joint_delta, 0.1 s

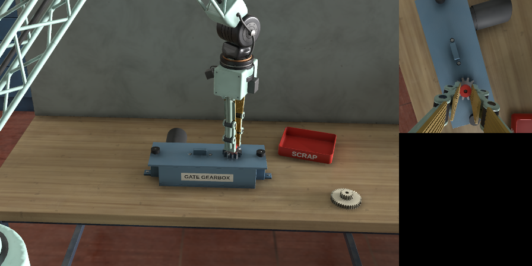R joints 48 39 102 0 39 66, 551 -568 123, 0 1 -100, 92 -40 0, 24. Torso joints 150. Base. Camera -731 -521 884, 87 3 -50, 4 -100 1

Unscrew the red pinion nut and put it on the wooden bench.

R499499503495495300497 B500500500
